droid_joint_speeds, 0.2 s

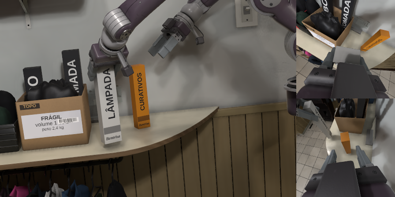R joints -14 36 7 80 65 38 -94, 607 73 244, 38 67 -64, 87 -49 0, 64. L joints 31 37 6 83 65 47 -104, 612 352 226, 66 -37 -65, -48 -88 1, 59. Torso joints 995. Camera -343 1411 449, 59 -78 -21, -81 -58 -9

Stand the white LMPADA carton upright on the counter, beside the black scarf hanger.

[0.00, 0.00, 0.00, 0.00, 0.00, 0.00, 0.00, 0.32, 0.00, -0.02, 0.01, 0.02, 0.01, -0.01, -0.01, 0.39, 0.000]
